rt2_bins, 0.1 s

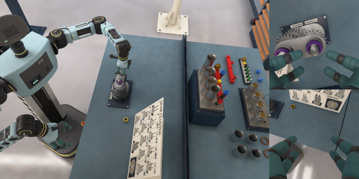R 502 -217 1164, 37 34 -86, 66 -75 -1, 70, tips 19 -43 130, 19 43 131, -19 43 131, -19 -42 131. L 484 327 1069, 0 0 -100, -14 99 0, 39, tips 19 28 112, 19 -27 112, -19 -27 112, -19 27 112. Base. Camera 930 -373 2113, -25 49 -83, 87 50 3

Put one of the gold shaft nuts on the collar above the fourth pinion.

0 128 128 128 128 128 128 95 128 128 128 128 128 128 128 128 128 128 128 128 128 128 130 128 128 128 166 128 128 128 128 128 128 128 128 128 128 128 128 128 128 128
